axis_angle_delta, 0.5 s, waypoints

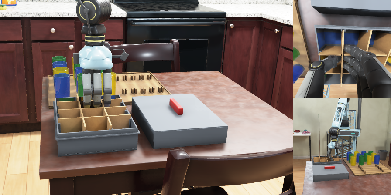R 735 8 835, 2 -4 -100, 38 -93 4, 2, tips 0 -13 176, 30 11 179, 0 12 178, -30 12 178. Camera 1055 -1082 1247, -14 93 -33, 99 16 3

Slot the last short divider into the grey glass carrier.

position: 0.0 0.0 1.4; gripper: 0.9; thumb: 0.0 -0.5 0.0; index: 0.0 0.3 0.0; middle: 0.0 0.3 0.0; ring: 0.0 0.3 0.0
